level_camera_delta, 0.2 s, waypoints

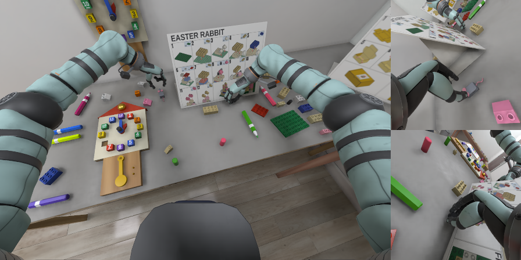R 170 454 412, 0 100 1, -97 0 -25, 10, tips 13 27 104, 18 49 105, 3 50 105. L -165 412 466, 0 100 0, -94 0 -33, 20, tips 13 -16 104, 12 -62 106, 5 -36 62. Base. Head 0 45. Camera 1234, 0 87 49, 100 0 0

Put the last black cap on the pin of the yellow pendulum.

R500472500499501500490t500505499i499497499m501497499 L501500499500500500500t500501500i500500500m501499499 E499500
